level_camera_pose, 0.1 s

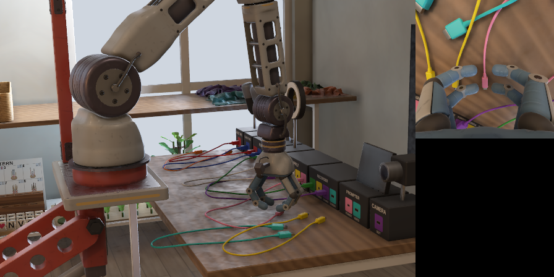R 151 506 1584, 1 100 0, -86 1 50, 23, tips 19 -19 130, 18 20 131, -18 19 131, -18 -19 130. Base. Camera 527, -1 20 98, 100 3 0
R538626646501600500414501550023t500500500i500500500m500500500r500500500 B500500500

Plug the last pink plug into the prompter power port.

R538630646501600500414501550018t500504500i500496500m500496500r500503500
